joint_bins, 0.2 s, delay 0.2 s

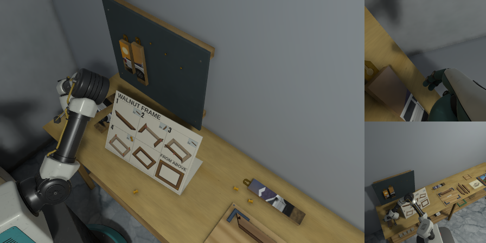R joints -18 134 109 -125 32 -123, 504 -430 70, 5 -46 -89, 99 10 0, 75, tips 15 2 125, 23 92 125, 6 92 125, -10 40 66, -21 39 59. Torso joints 194. Base. Camera -452 -307 1122, 47 -35 -81, -58 -81 2

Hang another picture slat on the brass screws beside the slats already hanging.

116 135 129 109 129 155 202 128 128 128 128 128 128 128 128 128 128 128 128 128 128 128 128 128 128 128
